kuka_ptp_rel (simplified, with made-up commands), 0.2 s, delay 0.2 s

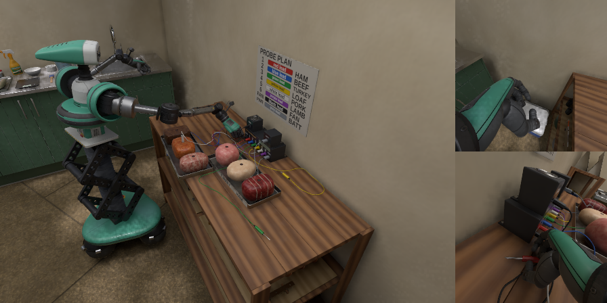R joints 77 48 -82 48 38 -70 118, 627 -580 7, 33 -12 -94, -15 -99 7, 11, tips 17 28 106, 17 66 108, 6 43 74, -10 40 66, -22 39 60. L joints 53 61 -27 117 64 -74 73, 538 210 244, 17 -57 -81, -94 -33 3, 11, tips 18 -29 106, 17 -66 108, 6 -44 74, -10 -40 66, -22 -40 59. Torso joints 264. Base. Camera -492 -1502 905, 60 55 -57, 67 -74 0

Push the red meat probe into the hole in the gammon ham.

R: PTP_REL {A1 -0.12, A2 -0.34, A3 0.04, A4 -0.63, A5 0.00, A6 0.30, A7 -0.13}
R: GRIP(11.1)
L: PTP_REL {A1 0.13, A2 -0.19, A3 -0.13, A4 -0.16, A5 -0.11, A6 -0.08, A7 -0.04}
L: GRIP(11.3)
